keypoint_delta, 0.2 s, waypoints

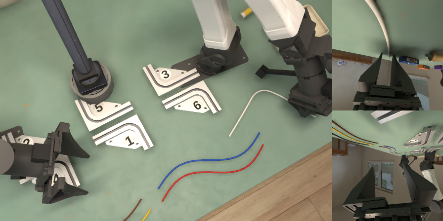R -171 667 83, 87 49 -3, -8 20 98, 75. L 344 750 250, 45 75 -48, 73 -1 68, 27. Camera 763, 0 95 31, 100 0 0

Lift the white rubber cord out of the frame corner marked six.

R500500500 L494495504521504525471502479
